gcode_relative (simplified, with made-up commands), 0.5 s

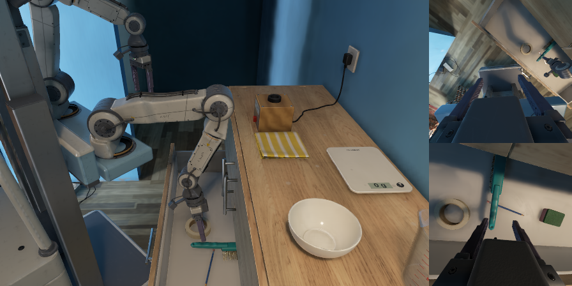R 452 -397 151, 3 -22 -98, -65 -74 15, 55. L 521 -21 593, 0 0 -100, 0 -100 0, 80. Camera -102 -975 1045, 62 58 -53, 68 -73 0

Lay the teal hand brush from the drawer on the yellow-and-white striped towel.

T1 G91 G1 X16.6 Y-6.8 Z-21.9 A1.5 B-6.0 C-2.0 S54.9
